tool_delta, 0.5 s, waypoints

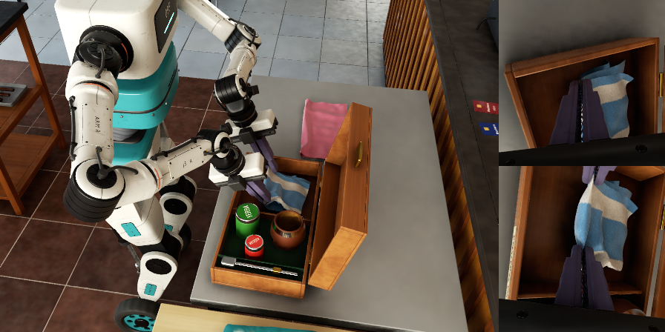R 42 918 844, 45 87 21, 89 -42 -19, 3. L 64 916 948, 41 91 -9, 89 -42 -18, 3. Base. Camera 973, 0 69 72, 100 0 0

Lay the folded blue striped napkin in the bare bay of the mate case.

R498475508500500500502 L501476510500501500503 B500500500
